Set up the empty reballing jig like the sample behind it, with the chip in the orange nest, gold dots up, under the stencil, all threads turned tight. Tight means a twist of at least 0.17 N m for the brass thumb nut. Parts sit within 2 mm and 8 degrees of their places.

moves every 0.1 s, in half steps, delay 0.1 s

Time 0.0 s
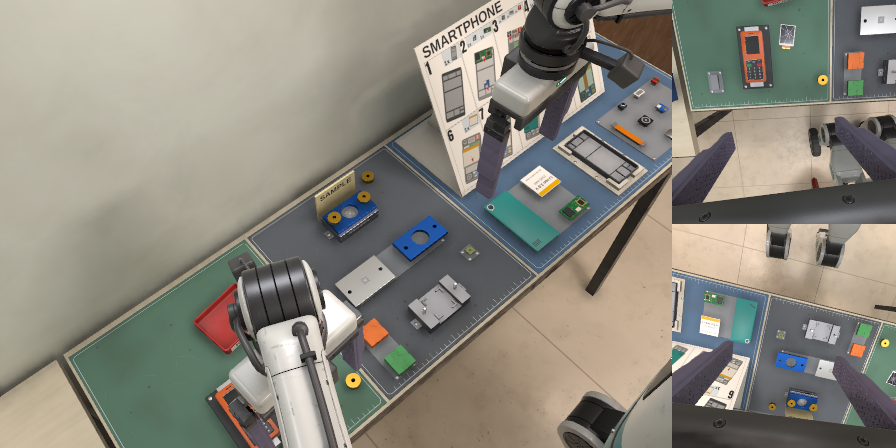C556 R550663385500600500428500431128e623609399 L480680309500600500572500569128e504617238

hold
B502500505
B509500519
B517501537
R496502500 L496502498 B524501552
B528501561
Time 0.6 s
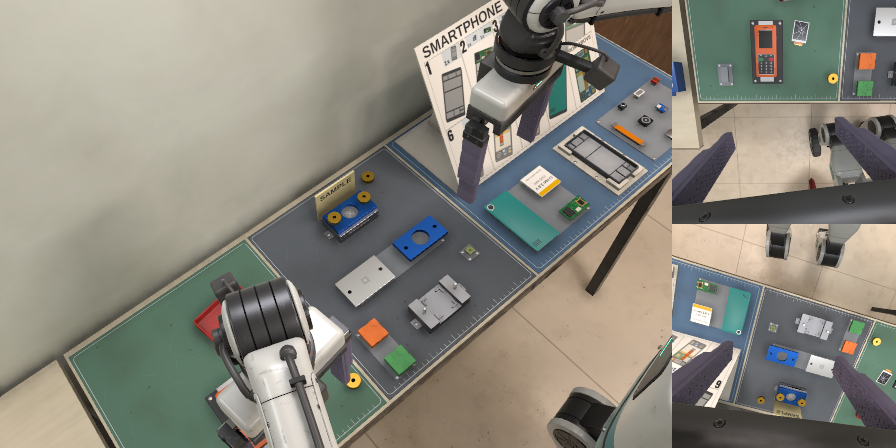C556 R540663383500600500433500425128e615609402 L476680302500600500567500575128e505617235

R498500499 B529501563
B527502558
B522501548
B515501533
B506500515
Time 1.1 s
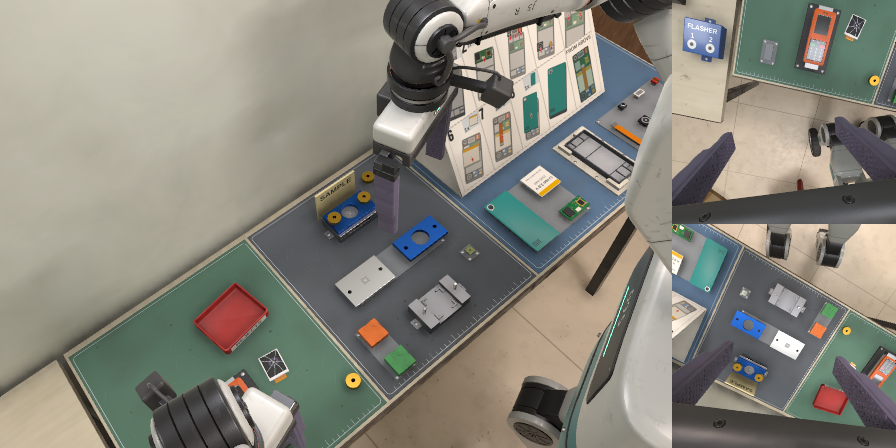C556 R511663373501600500451500413128e577609408 L467680281500600500549499587128e511617220

R504498502 L503498503
hold
hold
L498502499
hold
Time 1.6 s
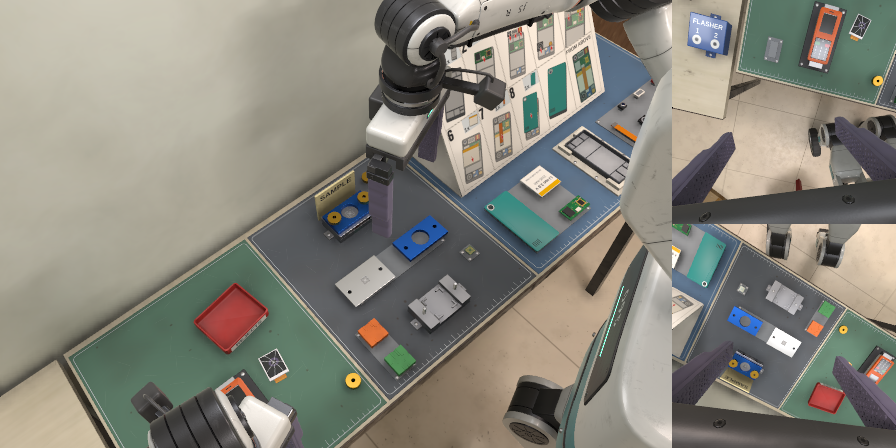C556 R512663373500600500452500412128e577609408 L467680281500600500548500588128e511617220

hold
R497510497500510500460
R495522491500524500460
R490542484500544500460
R486560478500562500500
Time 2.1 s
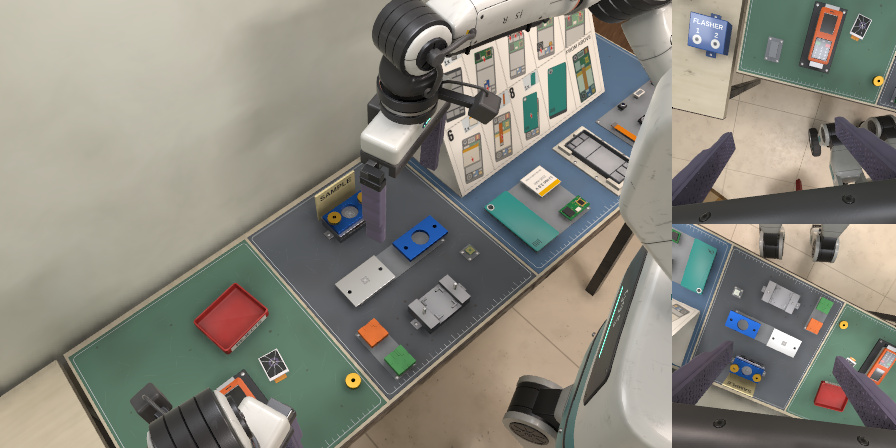C556 R511666372500600500441500419128e576610408 L467680281500600500548500588128e511617220

R483572475500572500460e485500484
R482576472500578500460e483498479
R482576472499582502461e480502477
R482578472499582502500e477504474
R482578472499582502500e474506470
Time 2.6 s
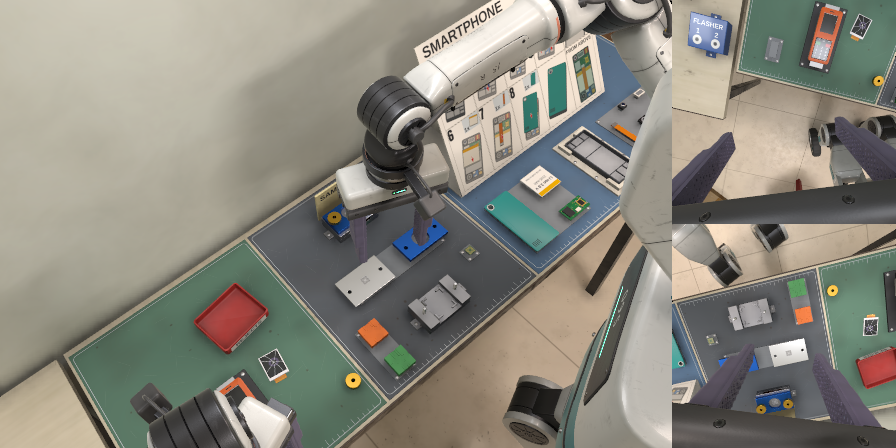C556 R506687365500600500402500478065e571610403 L467680281500600500548500588128e511617220

R482576472500582500500e471506467
R482576472500582500500e468508463
R482576472499580502500e469512462
R483580475499576502500e469516462
R486582478499568502500e466528473
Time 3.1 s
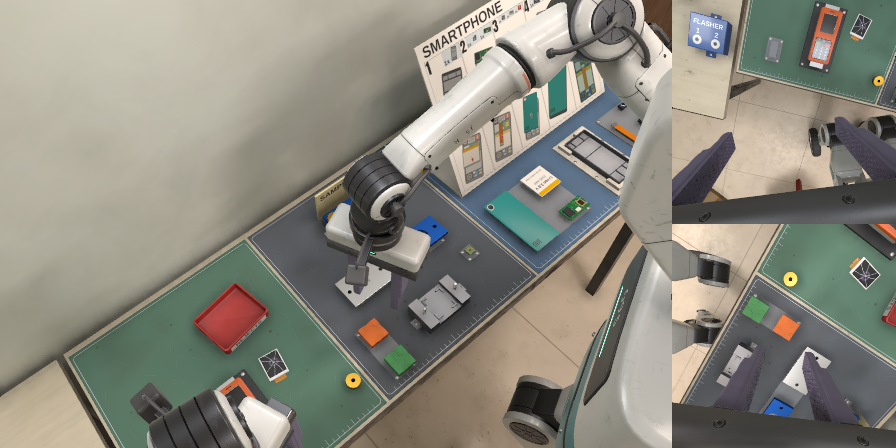C556 R502708357500600500414500551049e563613393 L467680281500600500548500588128e511617220

R489578482499550502500e467536489
R492570488499532502500e471540500
R495552496499516502500e481534507
R498534499500506500500e490524508
R500514500e495512506
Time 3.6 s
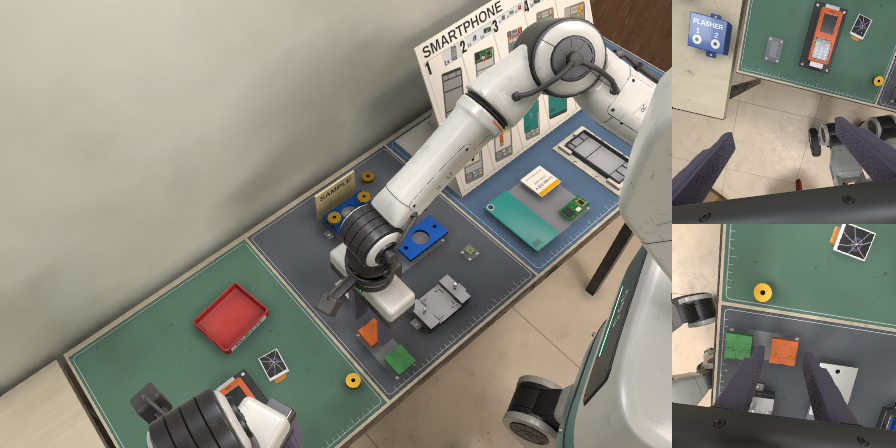C556 R499726354500600500437500577049e555622390 L467680281500600500548500588128e511617220

hold
hold
hold
R500508500
R502516501
R503520499
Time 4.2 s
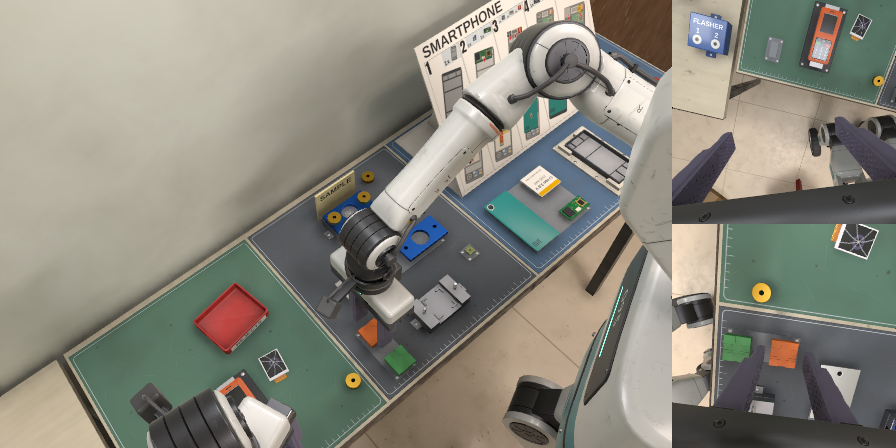C556 R499728354500600500437500578049e554624390 L467680281500600500548500588128e511617220

R502518501
hold
R500504500
R500500500500500500484
R500500500
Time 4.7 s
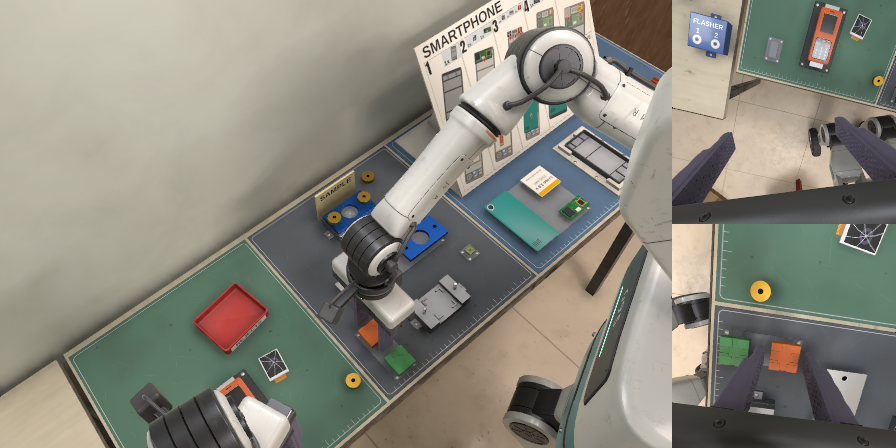C556 R500731354500600500437500578049e553625390 L467680281500600500548500588128e511617220

hold
hold
hold
hold
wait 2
R500490500
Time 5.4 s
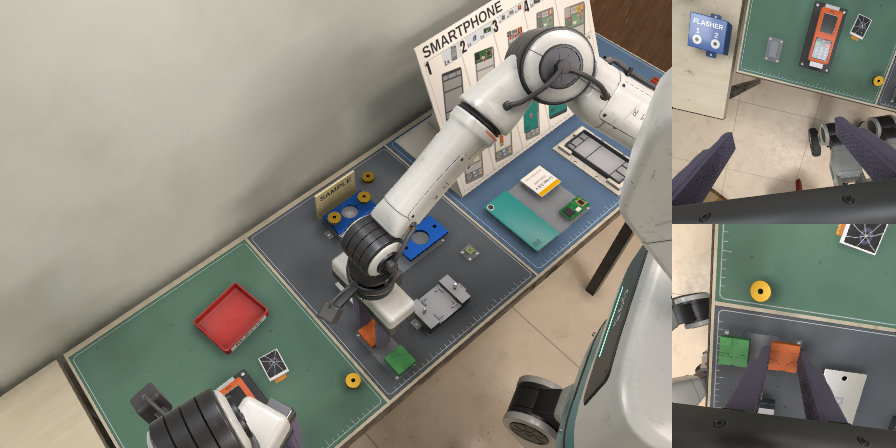C556 R500731354500600500437500578036e553625390 L467680281500600500548500588128e511617220

R503480503
R516476523
R533480542
R546488557
R554496560
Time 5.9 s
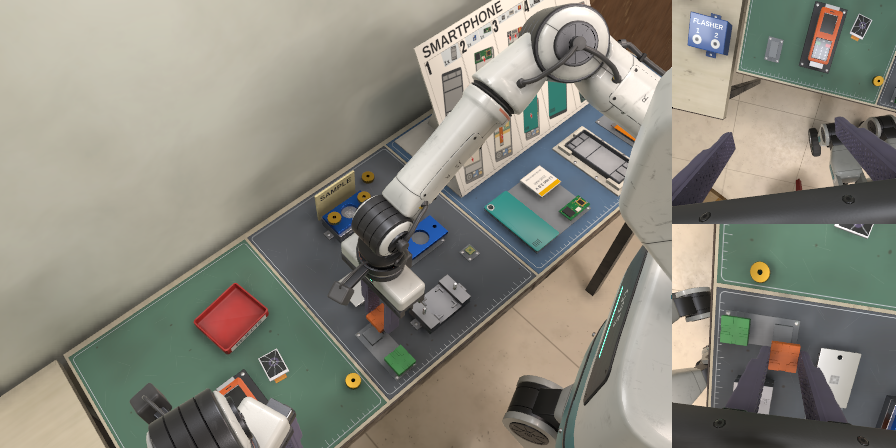C556 R505727360500600500437500578036e557621395 L467680281500600500548500588128e511617220

R555500557e546492563
R557500548e547504566
R558500531e541504554
R555500510e534492531
R546500486
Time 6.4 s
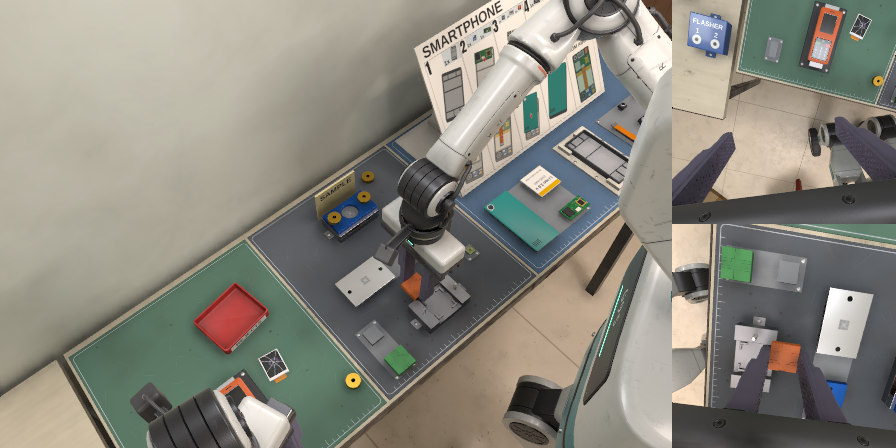C556 R520726372500600500437500578036e569619411 L467680281500600500548500588128e511617220

R535502472
R524502472
R518504480
R510504489
R502502496
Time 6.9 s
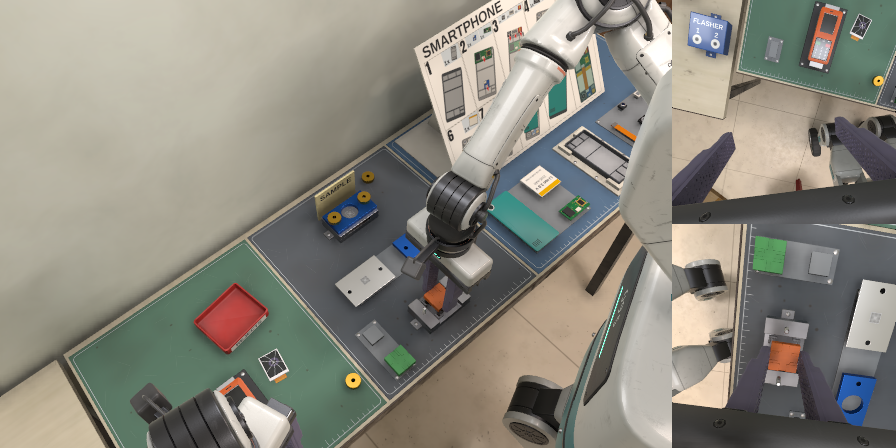C556 R528727367500600500437500578036e571616410 L467680281500600500548500588128e511617220

hold
hold
R500506500
R499510502
R501512503
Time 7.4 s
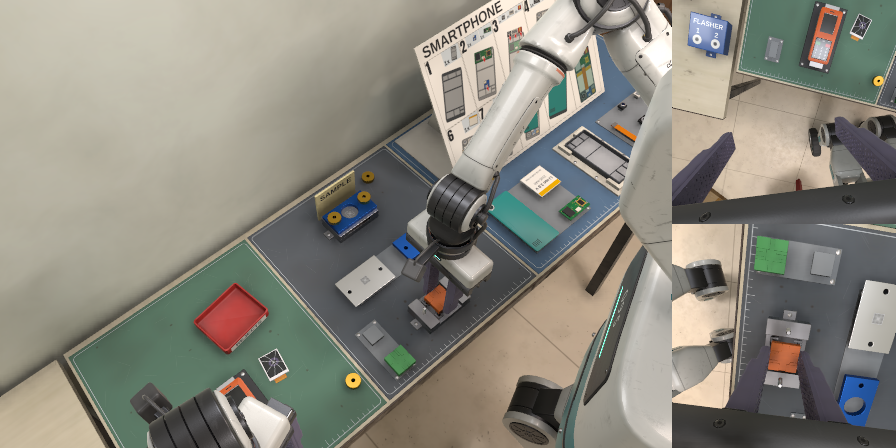C556 R528728367500600500437500578036e571616410 L467680281500600500548500588128e511617220

R502512501
R500512500
R500508500500500500509
R500504500
hold
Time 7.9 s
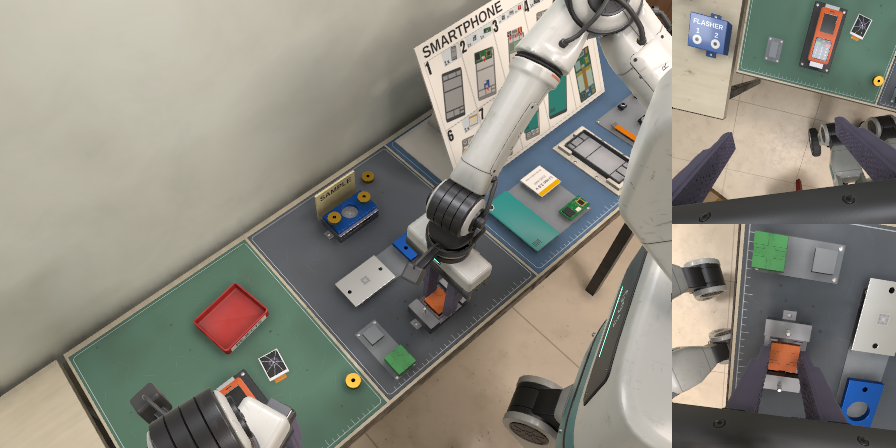C556 R528731367500600500437500578036e569618410 L467680281500600500548500588128e511617220

hold
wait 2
R500490500
R502476501500500500483
R507460510
R515450525
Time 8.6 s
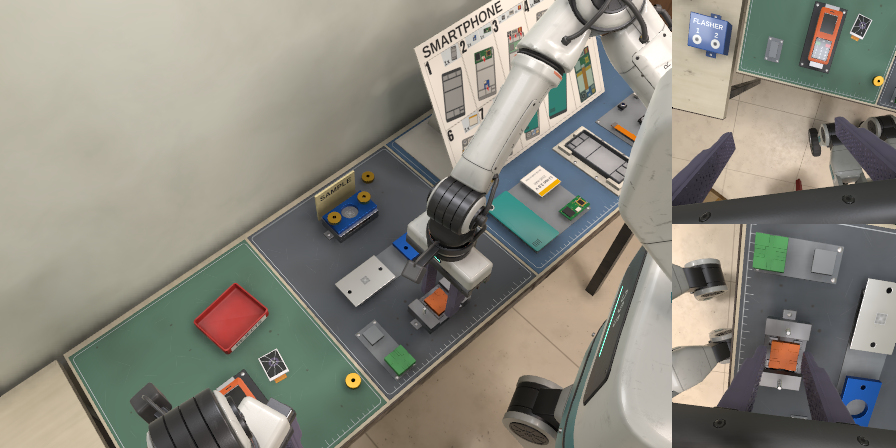C556 R528728367500600500437500578045e571617410 L467680281500600500548500588128e511617220

R530464549
R543486569e570514568
R551498581e579546587
R551504581500502500500e583564587
R540518565e566568568
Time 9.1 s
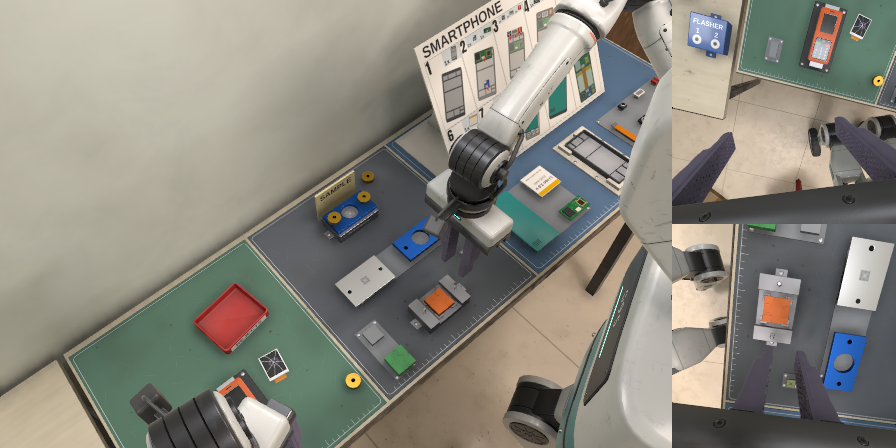C556 R536721381500600500437500578028e587619425 L467680281500600500548500588128e511617220

R531534547e542556544
R516536527e518540524
R507528510e501526512
R500514500
hold
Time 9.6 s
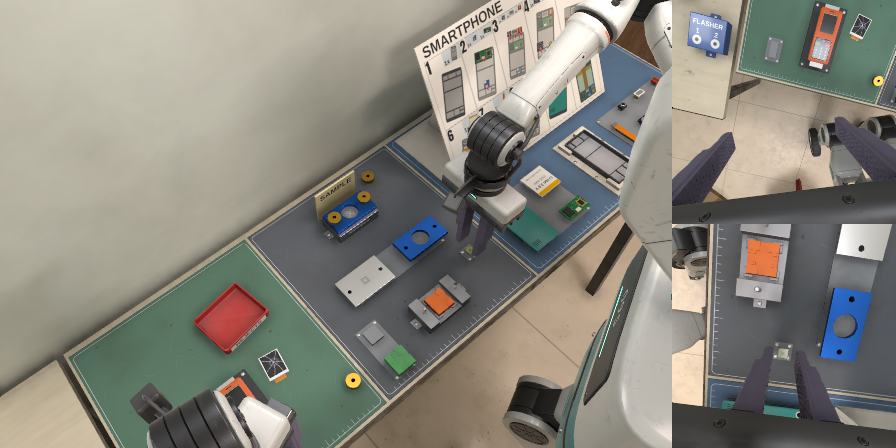C556 R543728393500600499438500578028e598632437 L467680281500600500548500588128e511617220

hold
hold
R502508501
R504516502
R504520502500498500500
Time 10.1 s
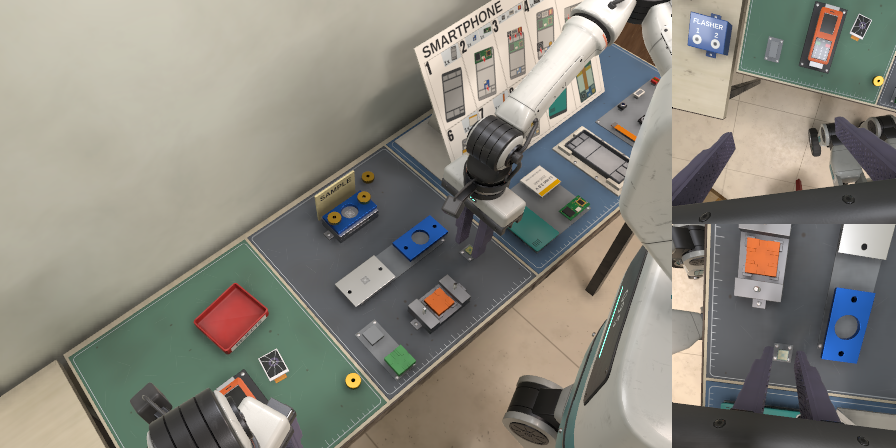C556 R543730393500600500438500578028e597633437 L467680281500600500548500588128e511617220

R502518501e497518505
Re498514504
R502504501
hold
R500500500500500500485
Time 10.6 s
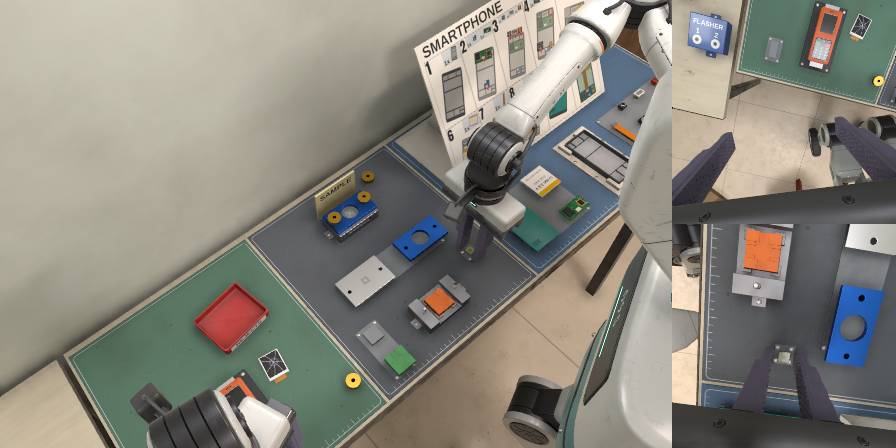C556 R544733393500600500437500578028e597636438 L467680281500600500548500588128e511617220

hold
hold
hold
hold
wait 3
R500490500
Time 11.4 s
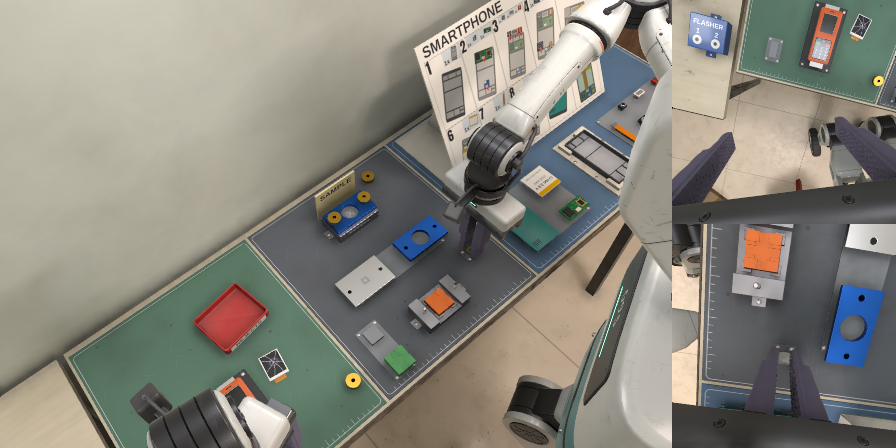C556 R544733393500600500437500578014e597636438 L467680281500600500548500588128e511617220

R497480497
R482476483
R465478466
R452488451
R444496445
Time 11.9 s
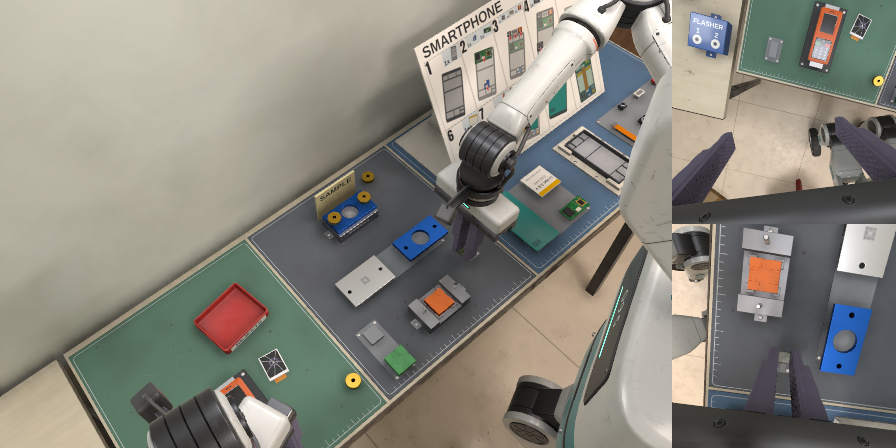C556 R539728388500600500437500578014e593633435 L467680281500600500548500588128e511617220

R442500449
R445502452
R458500452e447496462
R474500451
R498500457
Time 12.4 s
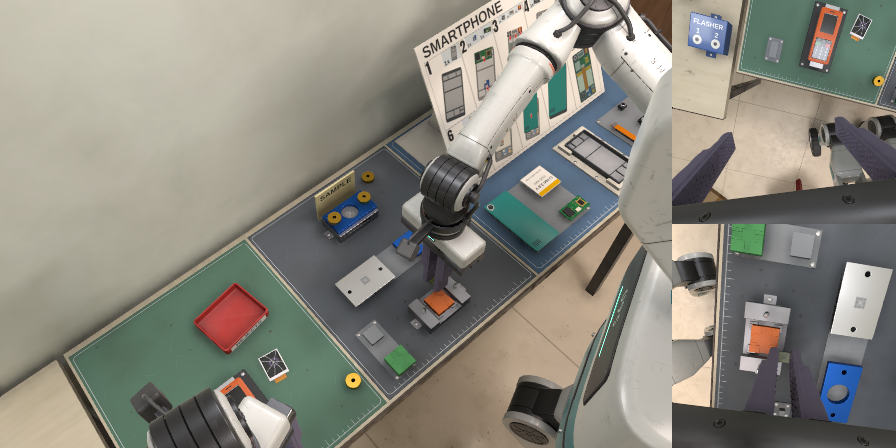C556 R526728374500600500437500578014e575632425 L467680281500600500548500588128e511617220

R517502464
R515506478
R507510490
R503510499
hold
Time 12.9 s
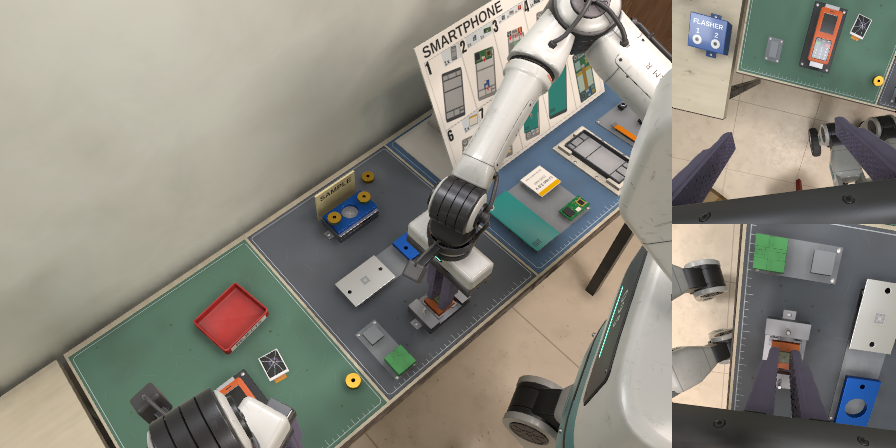C556 R528729367500600500437500578014e571632421 L467680281500600500548500588128e511617220

R500500500
hold
R500500500500500500508
hold
hold
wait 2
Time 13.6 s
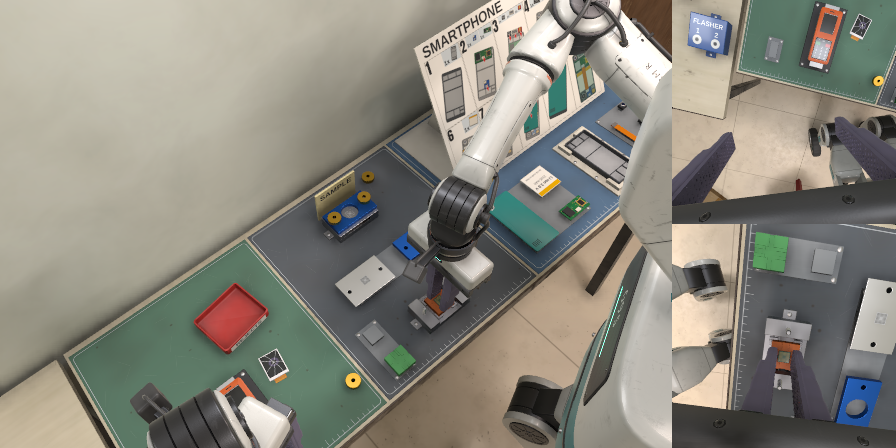C556 R528730367500600500437500578022e571632421 L467680281500600500548500588128e511617220

hold
R500488500
R497476501500500500540
R481464507500500500540
R459458516500500500527
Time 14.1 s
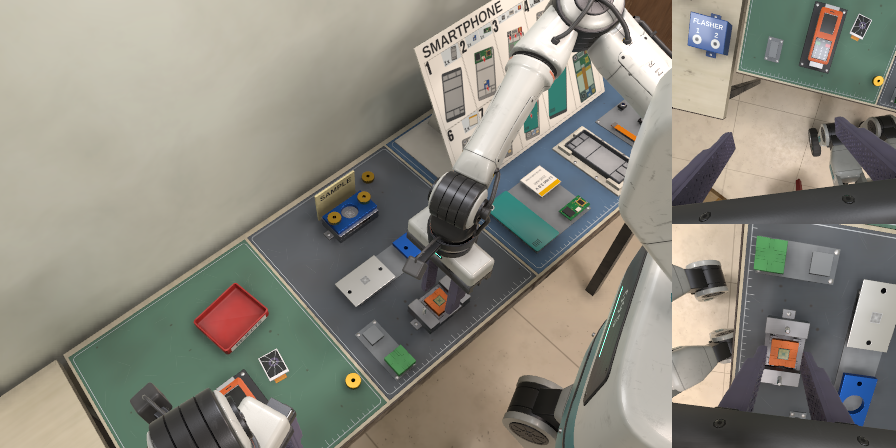C556 R526725368499600500437500578063e572630422 L467680281500600500548500588128e511617220

R435472525
R419490533
R410500538e464518477
R411504536
R425518529
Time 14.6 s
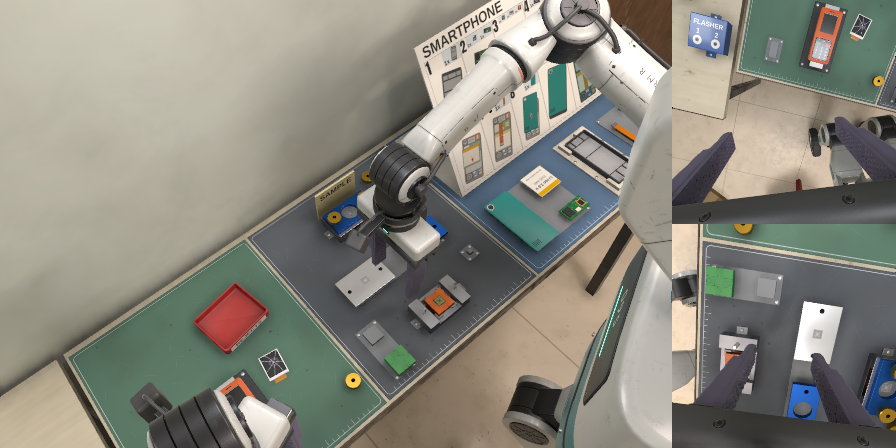C556 R505721376500600499437501578071e565634417 L467680281500600500548500588128e511617220

R443532522
R469536514
R489528506
R497514501
hold
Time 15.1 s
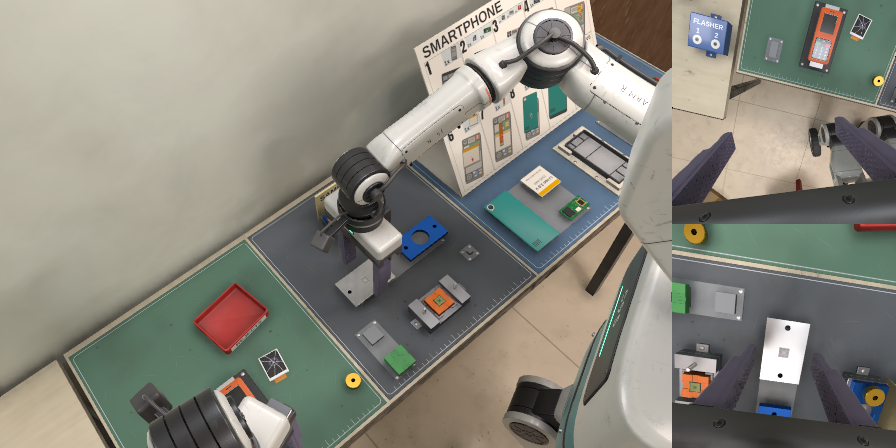C556 R497728379500600500437500578071e560640414 L467680281500600500548500588128e511617220

R501502498
hold
hold
R502508501
R502518501
R502524501
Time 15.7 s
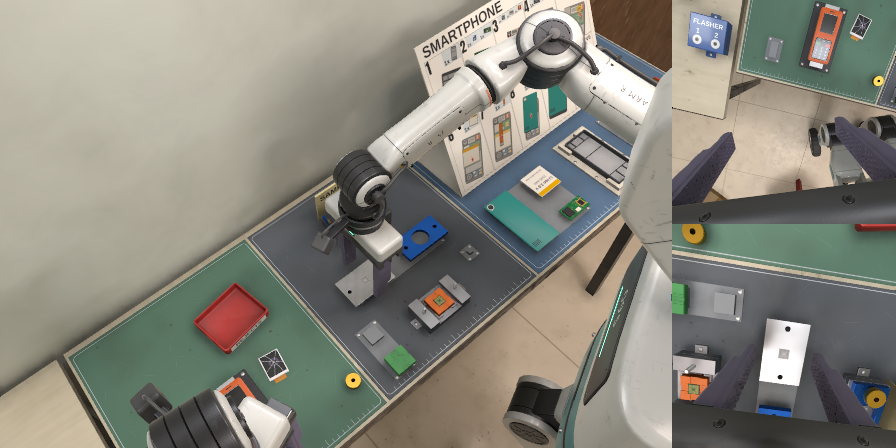C556 R497729379499600500437500578071e560641415 L467680281500600500548500588128e511617220

R500522500
R500514500
hold
hold
R500500500500500500485
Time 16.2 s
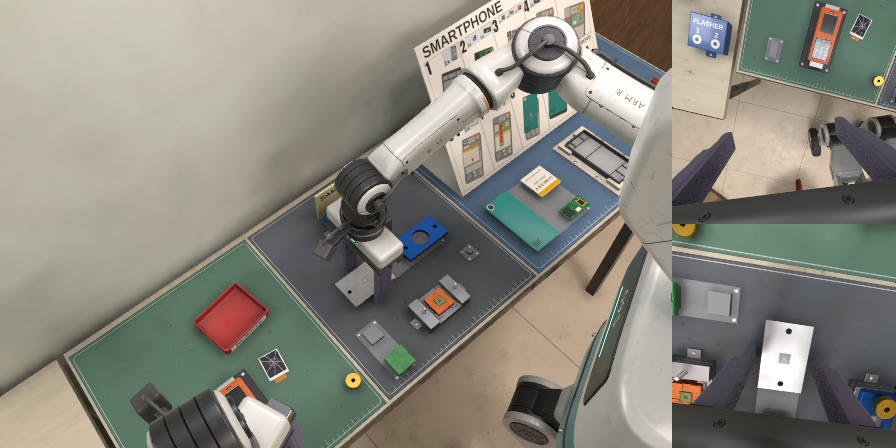C556 R497734379500600500437500578071e560643415 L467680281500600500548500588128e511617220

hold
hold
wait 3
R500490500
R503476499
R508456497
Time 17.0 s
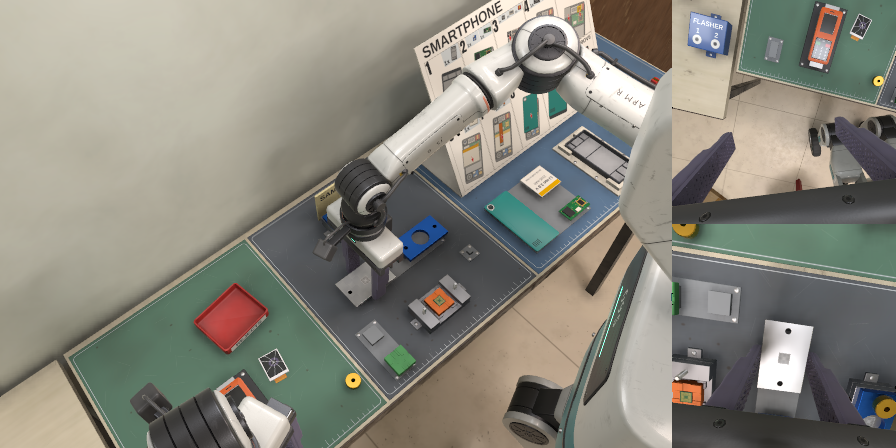C556 R497733379500600500437500578057e560642415 L467680281500600500548500588128e511617220

R521444492
R549458481
R574482468e534464518
R588496463
R589498464
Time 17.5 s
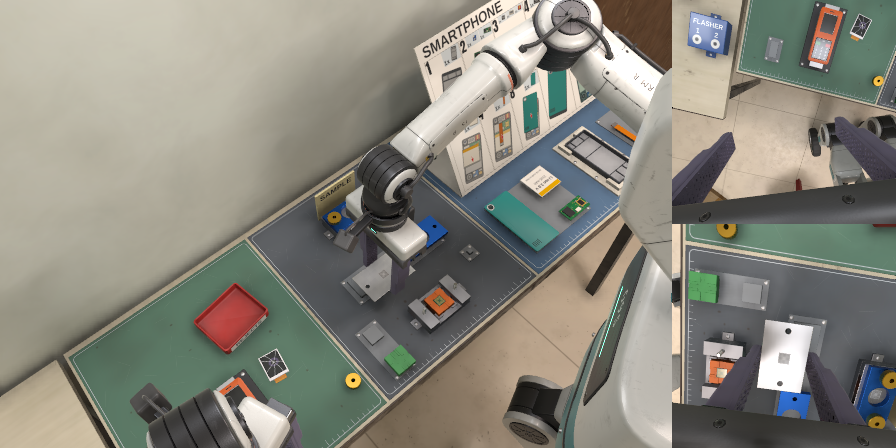C556 R507723375499600500437499577057e566634418 L467680281500600500548500588128e511617220

R581500467
R568502472
R544510481
R522516490
R508512497
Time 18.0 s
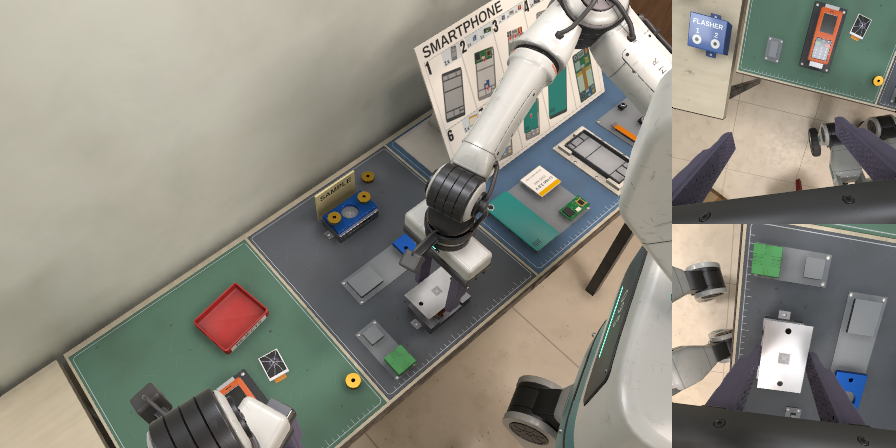C556 R527724367499600500437499578057e572630422 L467680281500600500548500588128e511617220

hold
hold
R500504500
R500510500
R500516500
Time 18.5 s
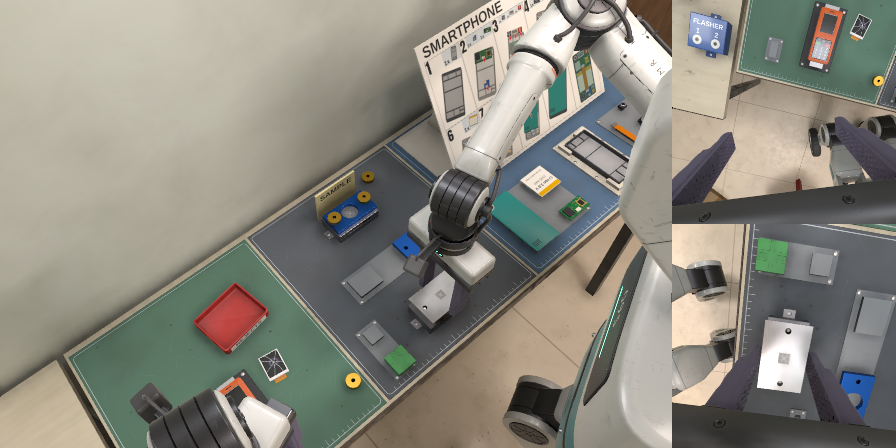C556 R528726367499600500437500578057e572631422 L467680281500600500548500588128e511617220

R500518500
R500518500
R500518500500500500509e492502494
hold
hold
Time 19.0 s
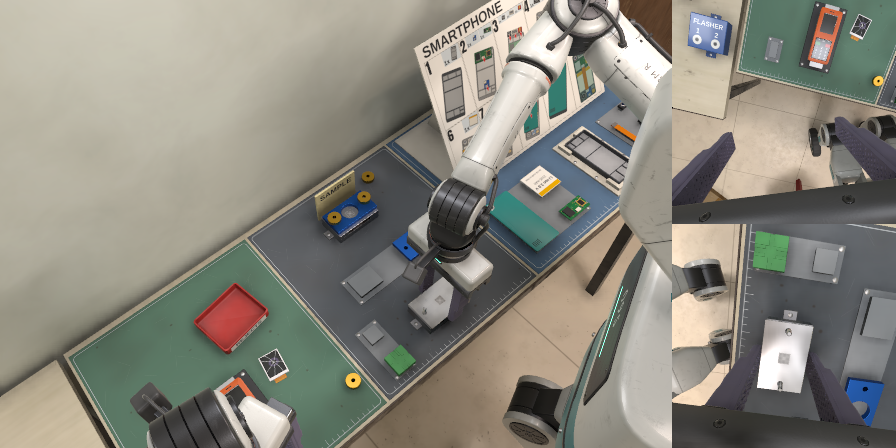C556 R528731367500600500437500578058e570632421 L467680281500600500548500588128e511617220

hold
hold
hold
R500490500
R498476504500500500494
R497460516
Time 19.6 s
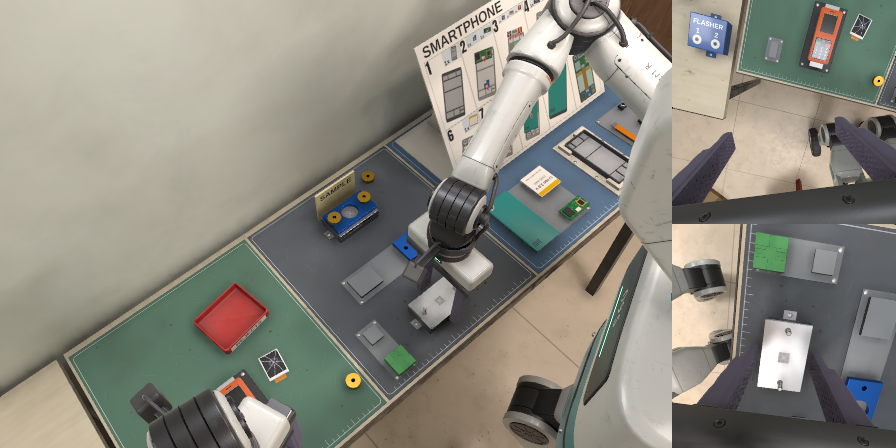C556 R528729367500600500437500578066e570632421 L467680281500600500548500588128e511617220

R495452535
R491466562
R486486586
R486500597
R486504597
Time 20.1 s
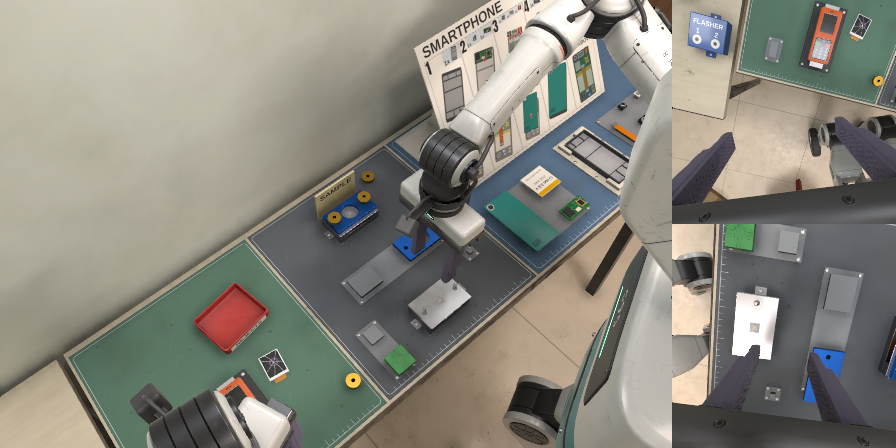C556 R525721382500600499437500578060e579630427 L467680281500600500548500588128e511617220

R486516582
R490528564
R494532537e502512505
R496526514
R500514500
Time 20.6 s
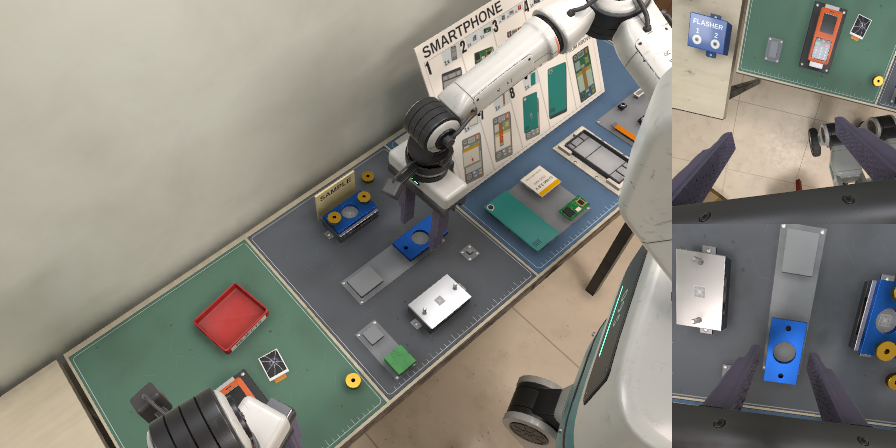C556 R522727399500600499437501578060e586636433 L467680281500600500548500588128e511617220

hold
R500500500
hold
R500502500
R500508500
R500516500
R500520500
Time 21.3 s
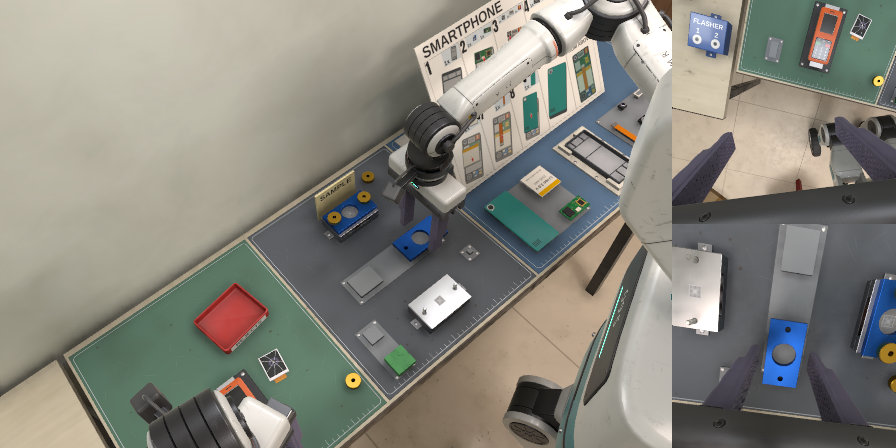C556 R522729399500600500437500578060e585637433 L467680281500600500548500588128e511617220

R502518501
R502510501
hold
hold
R500500500500500500484
hold
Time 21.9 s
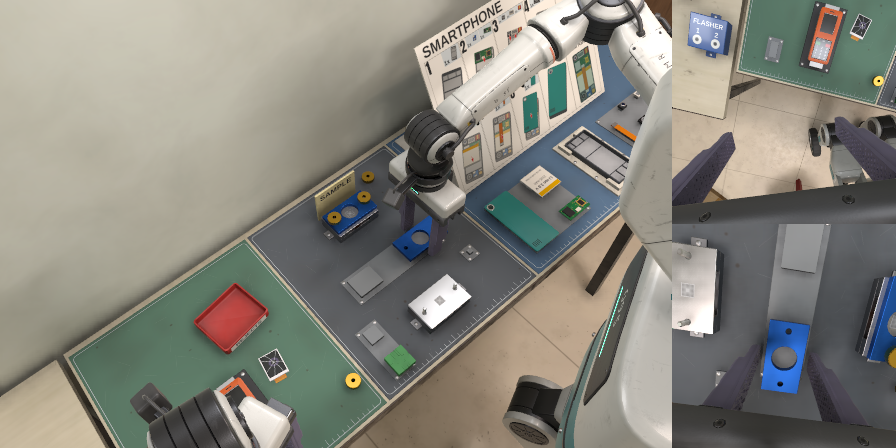C556 R522732399500600500437500578060e584638433 L467680281500600500548500588128e511617220

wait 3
R500500500500500500497
hold
hold
R500490500
R500476500
R500456491
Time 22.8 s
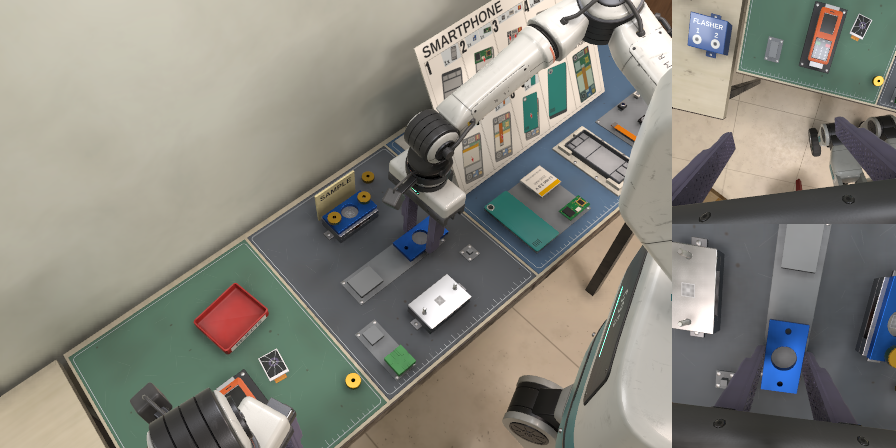C556 R522732399500600500437500578047e584638433 L467680281500600500548500588128e511617220

R503446475
R507460446
R513482420
R514494407e462476467
R515498406
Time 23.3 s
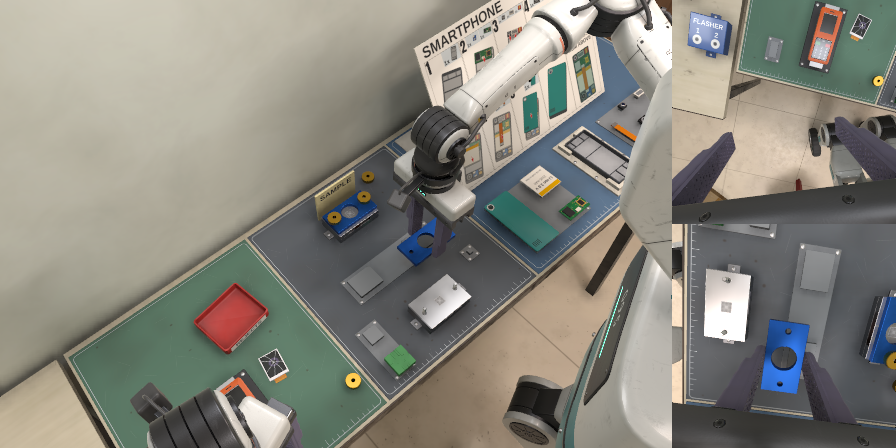C556 R524722389500600500437500578047e583633430 L467680281500600500548500588128e511617220

R514500412
R510504425
R507510452
R505514476
R502510492
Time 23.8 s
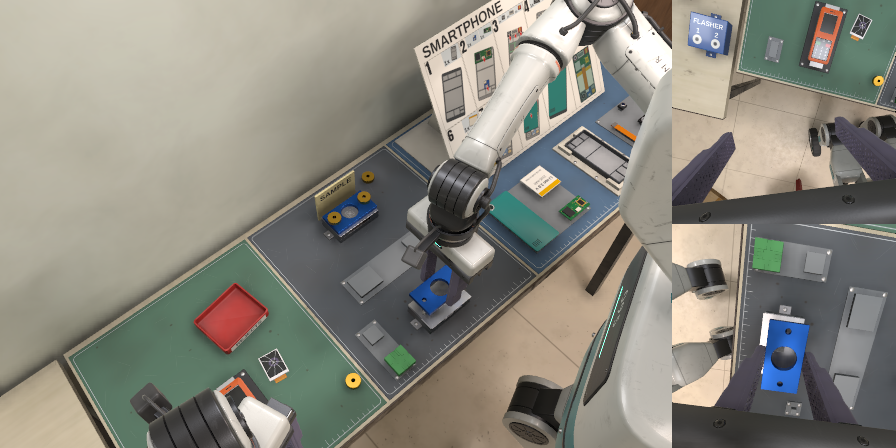C556 R528723368500600500437500578047e573629422 L467680281500600500548500588128e511617220

hold
hold
hold
R499504502
R497508501
R497514501
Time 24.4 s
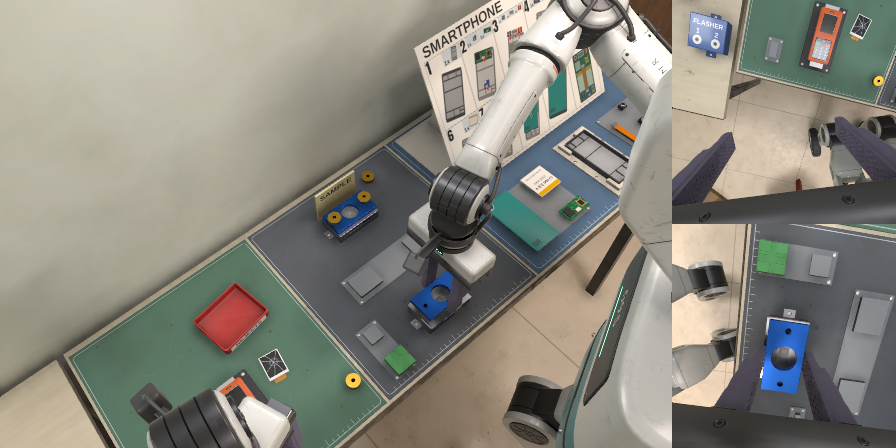C556 R528725367500600500437500578047e572630421 L467680281500600500548500588128e511617220

R499516502
R500518500
R500516500500500500510
R500510500
hold
